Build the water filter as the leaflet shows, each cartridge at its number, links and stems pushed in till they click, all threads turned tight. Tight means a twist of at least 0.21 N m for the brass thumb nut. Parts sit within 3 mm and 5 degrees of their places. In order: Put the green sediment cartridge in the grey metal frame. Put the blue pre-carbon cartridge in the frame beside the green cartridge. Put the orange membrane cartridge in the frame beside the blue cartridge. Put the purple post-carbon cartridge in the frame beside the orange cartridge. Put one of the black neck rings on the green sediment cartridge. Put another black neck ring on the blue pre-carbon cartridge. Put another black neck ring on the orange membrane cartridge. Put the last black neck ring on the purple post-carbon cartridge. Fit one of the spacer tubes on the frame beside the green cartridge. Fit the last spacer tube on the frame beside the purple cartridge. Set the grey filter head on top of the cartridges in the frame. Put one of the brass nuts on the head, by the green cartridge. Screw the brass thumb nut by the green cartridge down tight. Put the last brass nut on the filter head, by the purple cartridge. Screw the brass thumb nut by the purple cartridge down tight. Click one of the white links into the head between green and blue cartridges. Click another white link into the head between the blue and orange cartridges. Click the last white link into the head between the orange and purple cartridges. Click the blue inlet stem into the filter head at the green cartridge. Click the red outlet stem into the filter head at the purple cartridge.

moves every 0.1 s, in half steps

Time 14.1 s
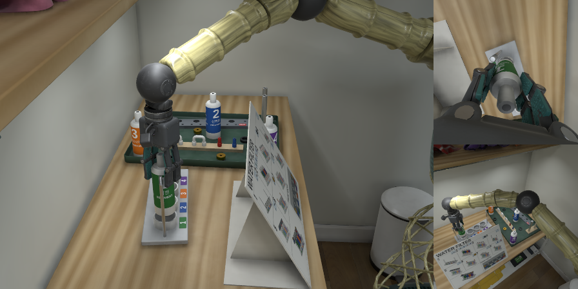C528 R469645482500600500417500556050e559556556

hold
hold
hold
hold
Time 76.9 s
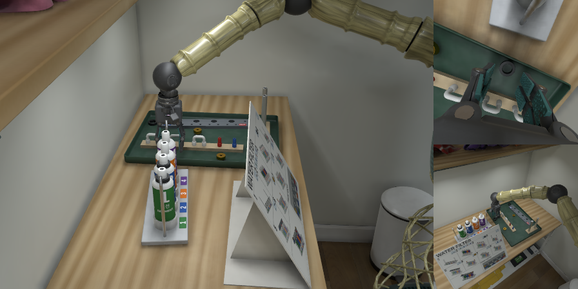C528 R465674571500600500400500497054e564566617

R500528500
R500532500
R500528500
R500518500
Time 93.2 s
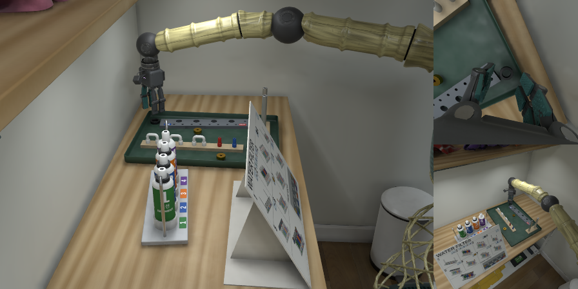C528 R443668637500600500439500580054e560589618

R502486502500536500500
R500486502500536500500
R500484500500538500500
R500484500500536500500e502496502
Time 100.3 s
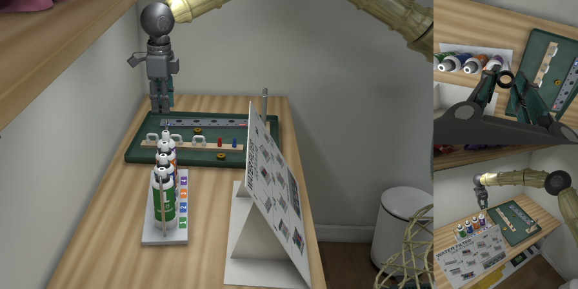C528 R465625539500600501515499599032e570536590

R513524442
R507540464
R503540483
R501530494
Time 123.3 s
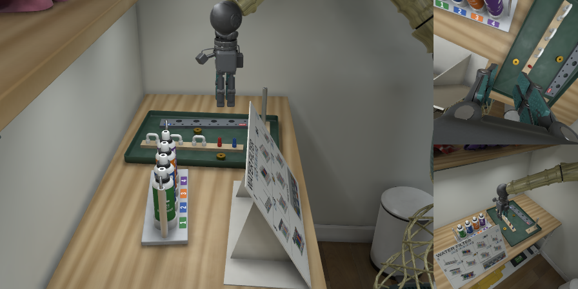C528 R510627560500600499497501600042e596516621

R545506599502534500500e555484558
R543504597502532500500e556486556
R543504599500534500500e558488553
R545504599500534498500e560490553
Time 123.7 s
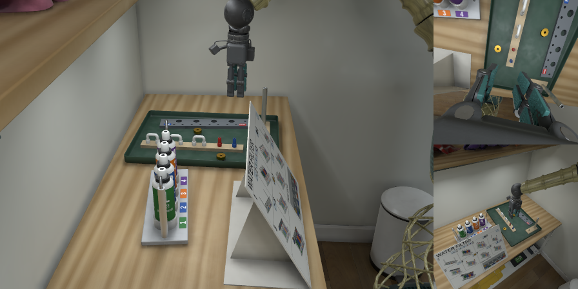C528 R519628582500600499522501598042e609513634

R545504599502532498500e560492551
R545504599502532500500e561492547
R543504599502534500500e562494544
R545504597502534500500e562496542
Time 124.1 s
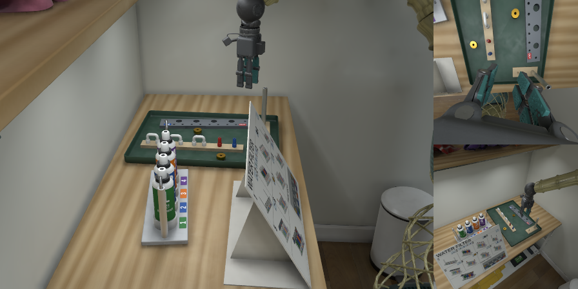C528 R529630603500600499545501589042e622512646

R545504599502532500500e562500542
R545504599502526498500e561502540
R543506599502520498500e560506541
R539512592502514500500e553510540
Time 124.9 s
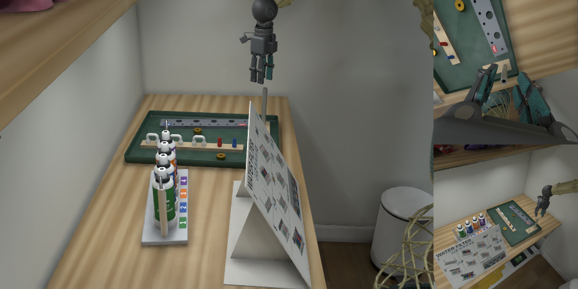C528 R542638632500600499562500578042e641517661

R500514500e489502498
R502506498e493500497
Re498500498
R500500498
hold
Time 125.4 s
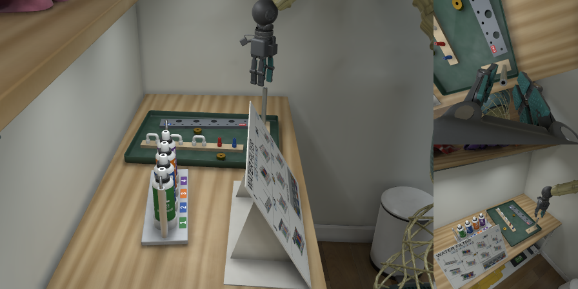C528 R542640633500600500562500578042e639517661

hold
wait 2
R502508498
R502522498
R500540498e478516504
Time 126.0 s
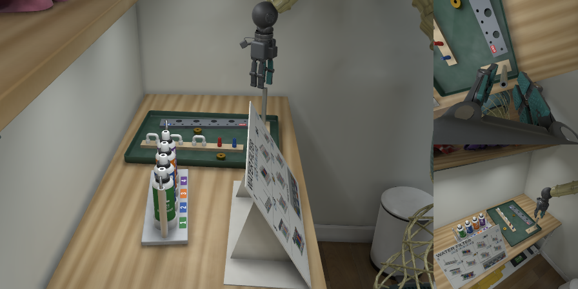C528 R542643632500600500562500578042e638517661

R500554498e473522506
R500556500
R502550498
R502536498
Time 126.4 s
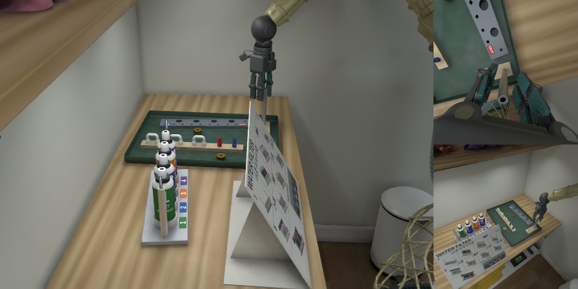C528 R542655632501600500562500578042e632521661

R502524498
hold
hold
R500498498
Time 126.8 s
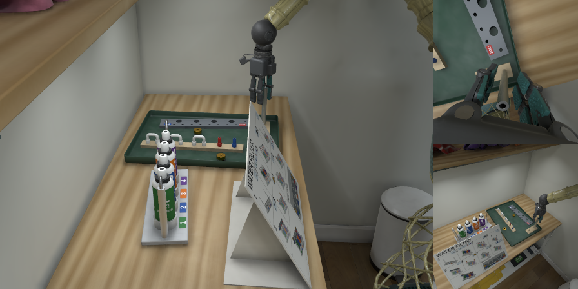C528 R542657632500600500562500578042e630522661

R500500498500500500460
R500500500500500500460
R500500500500500500460
R502498498500500500474
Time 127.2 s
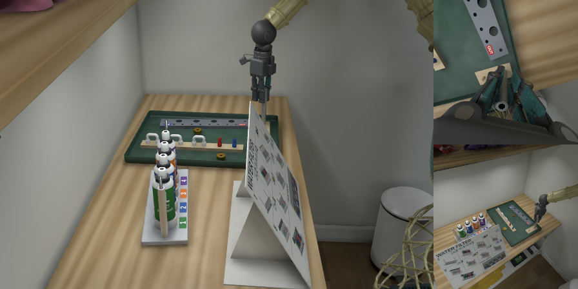C528 R542657632500600500562500578017e630522661

R502498498
hold
hold
hold
R500486498e507502507
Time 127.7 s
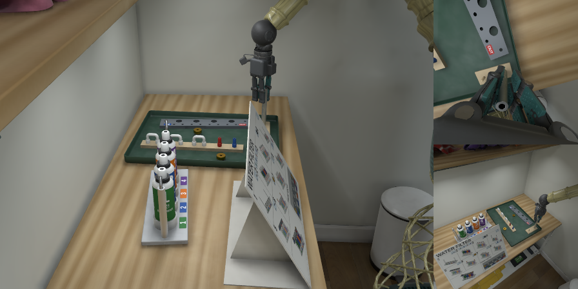C528 R542657632500600500562500578016e630522661

R500472498
R502460500
R502454498
R494444493e522484496
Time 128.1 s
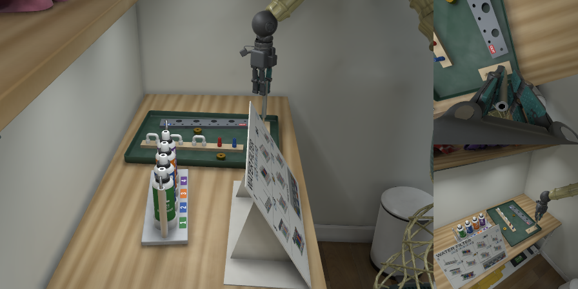C528 R542648632500600500562500578016e635520661

R489436486500504498500e516482490
R476434474500512498500e501474475
R463436461500522500500e483468459
R448444445500528500500e464466444
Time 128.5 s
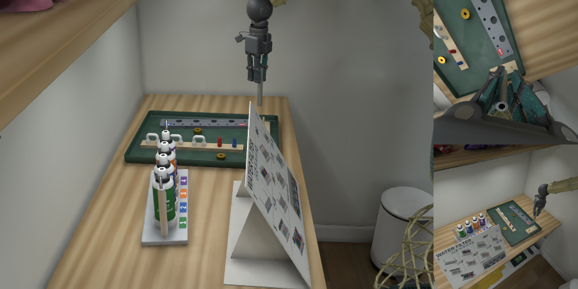C528 R536634626501600500571500571016e635514656

R440452435500534500500e450466435
R434458428500536500500e442470428
R434464426500536502500e442476428
R434466428500536502500
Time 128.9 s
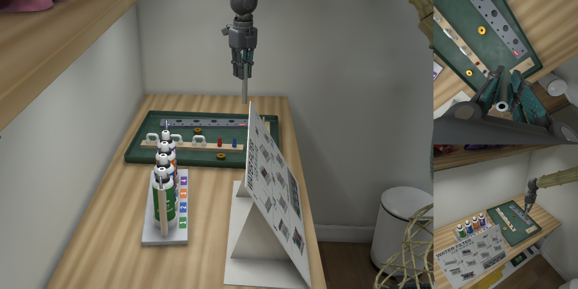C528 R522626611501600500587499549016e623508641

R434466430500534502500
R434466428498534500500
R432466426498536500500e448492425
R432466428500536502500e452496426
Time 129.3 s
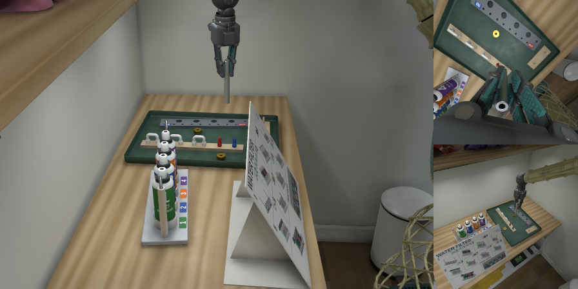C528 R507619595501600500597499525016e611504624

R434466430500536502500
R434466430500534502500
R437470431500530500500
R447486442500522500500
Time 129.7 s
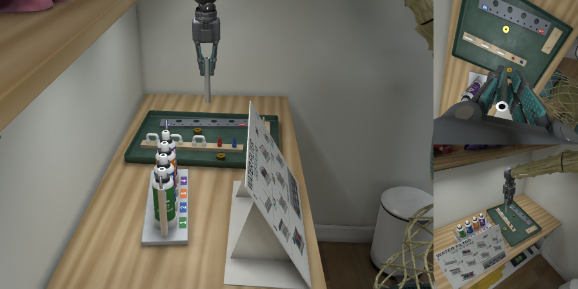C528 R493612580501600500600499501016e601505606

R458504456498512502500
R476514474e477516486
R490516490500502500500e485512499
R500512498
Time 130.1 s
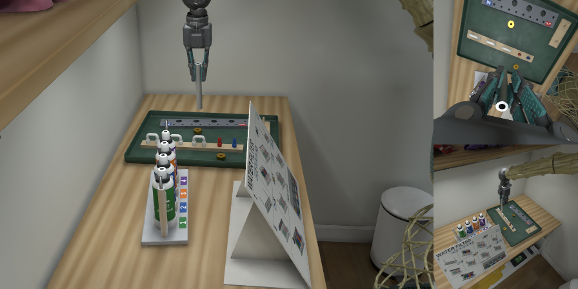C528 R489615576501600500600499497016e595508601

R500506500
hold
hold
hold
Re501504516
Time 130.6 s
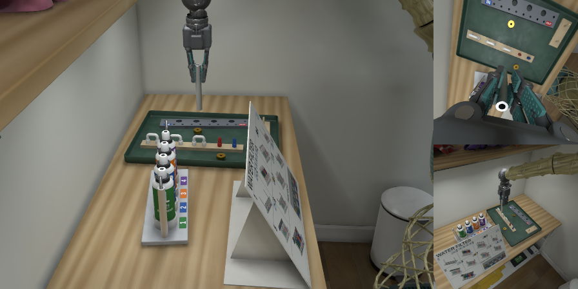C528 R489616576501600500600499497016e595508601

R502500498e499518543
Re497530564
R500500502498500500500e494536571
R500500500e494540569
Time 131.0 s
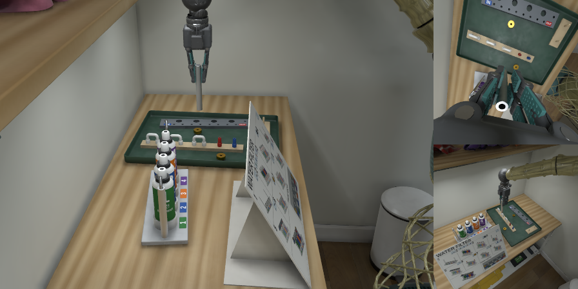C528 R489616576501600500600499497016e594513612

Re493544565
Re490548561
Re490548559
Re489552557
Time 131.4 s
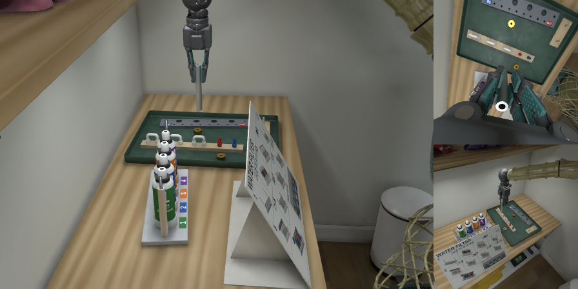C528 R489616576501600500600499497016e592523626

Re489556555
Re488560551
Re487560546
Re486562542
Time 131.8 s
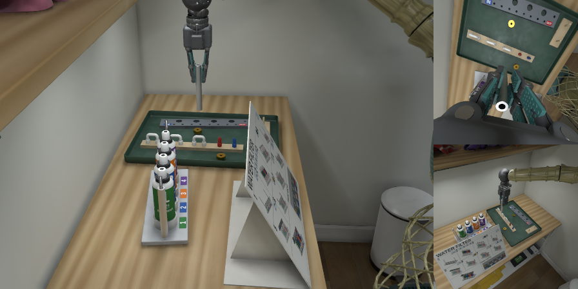C528 R489616576501600500600499497016e590535636

Re488554533
hold
hold
hold
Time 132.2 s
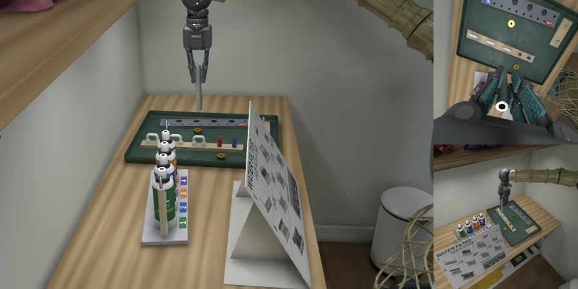C528 R489616576501600500600499497016e588542641

R492496489
R481492479500504500500
R465486460500512500500e471498457
R452482445502520502500e459498439
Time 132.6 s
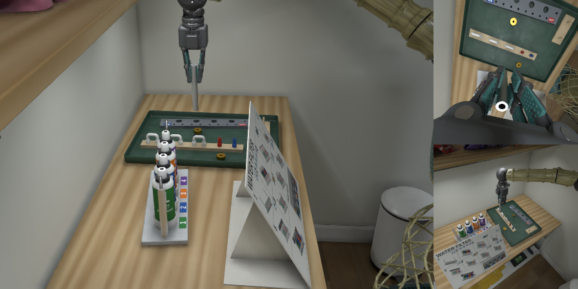C528 R485615572501600500600499493016e585542636

R441478433502526502500e452496418
R436478427500528502500e453496410
R442478434500526502500e458500417
R455482450500520502500e468502433
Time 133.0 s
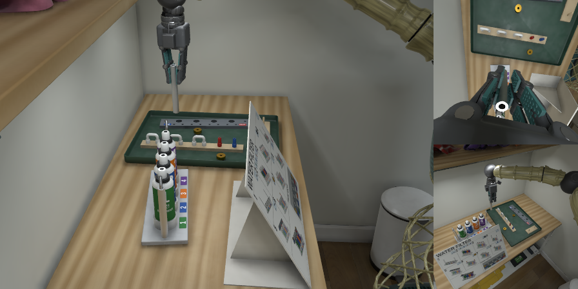C528 R472610557501600501597499474016e575542617

R470490465500512502500e480504455
R481494479
R490498490
R497500495
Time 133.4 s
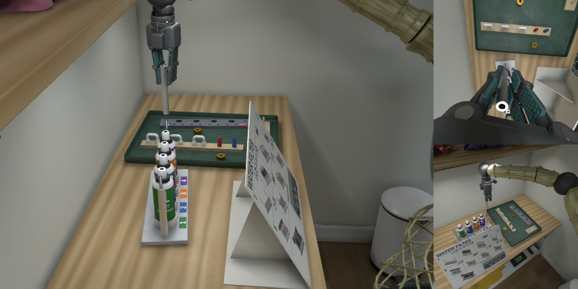C528 R467609552500600501595500469016e571542610

R500500498
hold
R500498500
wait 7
R501500496
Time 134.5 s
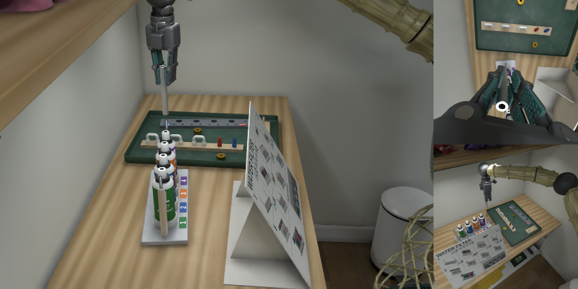C528 R466609552500600501595500469016e571543610

R502502491
R503502487
R503502487498502500500
R504502489
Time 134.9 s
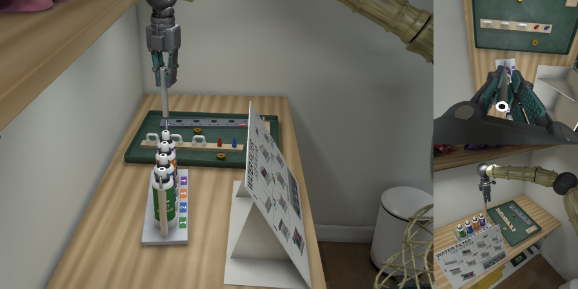C528 R467609550500600500595500468016e571542609

R504504489
R502506491
R501508496
R500508498
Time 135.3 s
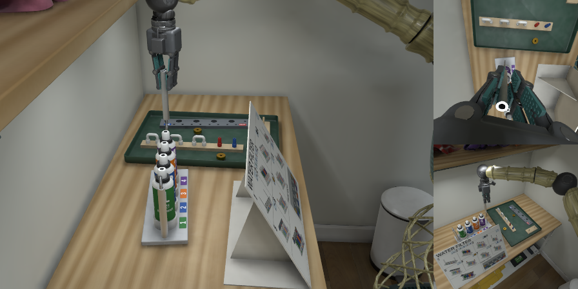C528 R467611548500600500595500468016e571543609

R500506500
R500504500
R500504500
R502504500
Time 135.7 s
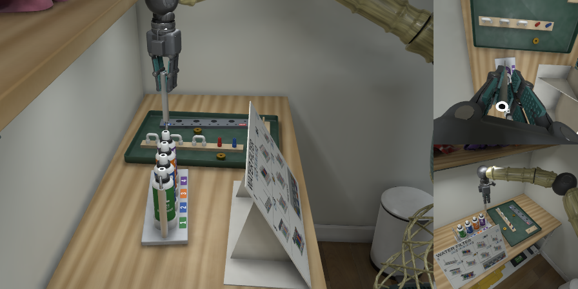C528 R467612548500600500595500468016e571543609

R502504500
hold
hold
R500500498
R500508498500498500500
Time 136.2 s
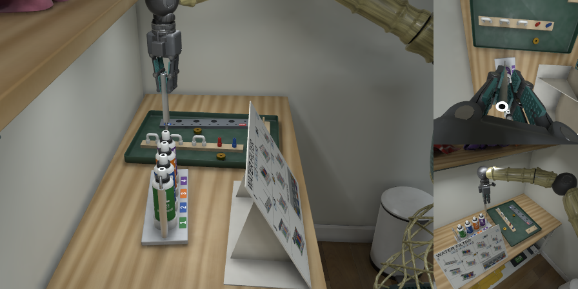C528 R467613548500600500595500468016e571543609

R500520498e495514505
R500540498e493520507
R500558500e491524508
R500572500e489528508
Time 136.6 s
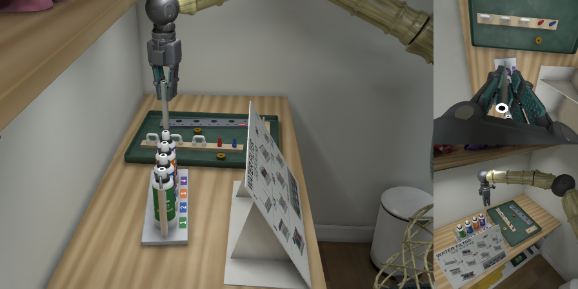C528 R467621548500600500595500469016e569547610

R502584498e487532507
R500582498e486532503
R502580500e487534505
R502580498e488534502
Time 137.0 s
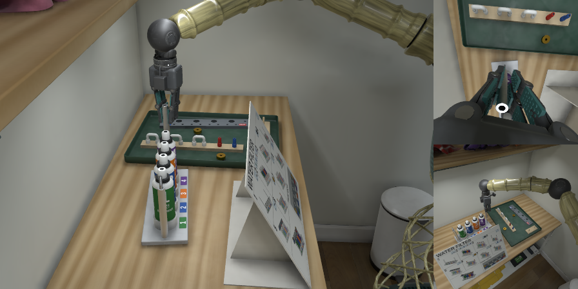C528 R467639548500600500595500469016e566554611

R502580498e488534500
R502568498e487530499
R502552498e491522498
R502534498e493516497
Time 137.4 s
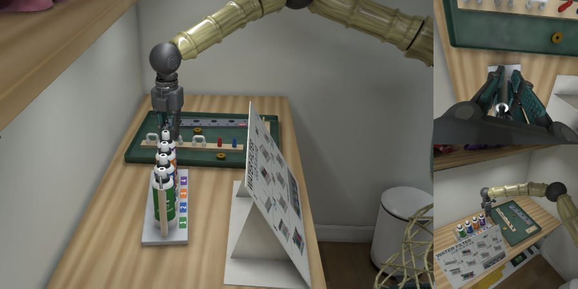C528 R467654548500600500595500469016e564560611

R501522496
hold
hold
hold
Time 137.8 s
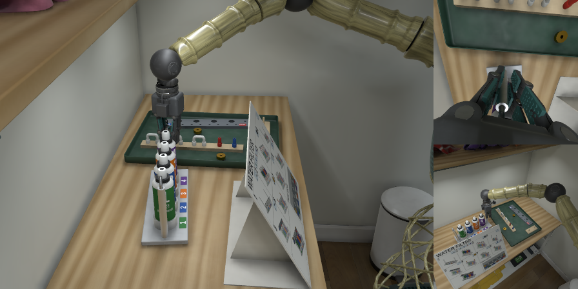C528 R467657548500600500595500469016e563562611

R502500498500498500510
hold
hold
hold
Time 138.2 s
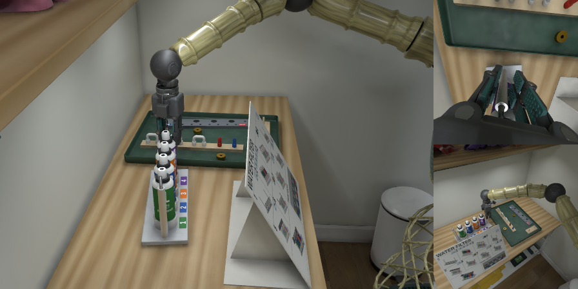C528 R467657548500600500595500470026e563562611

R500490500
R500476500
R500454500
R502430498e511470502
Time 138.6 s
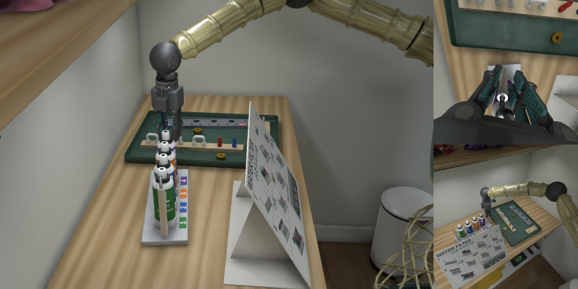C528 R467650548500600500595500470026e564559611

R502418502e513466505
R502418508500498500500e516466507
R506430517502494500540e517472513
R508446527502488500540
